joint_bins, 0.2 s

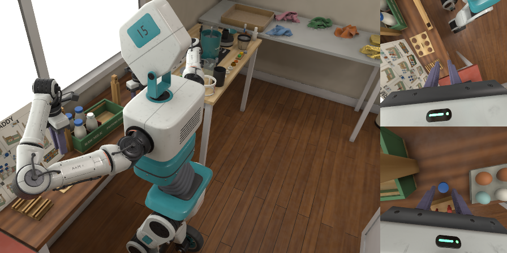R joints 106 67 -124 102 -88 70 53, 431 -382 53, 0 0 -100, -34 -94 -1, 54. L joints 118 68 -80 123 -60 113 -44, 310 290 323, 0 0 -100, -96 28 0, 26. Torso joints 363. Base. Camera -458 883 1184, 31 -70 -64, -89 -45 6

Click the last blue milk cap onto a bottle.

122 124 127 127 123 123 133 107 128 128 128 128 128 128 128 51 128 128 128 128
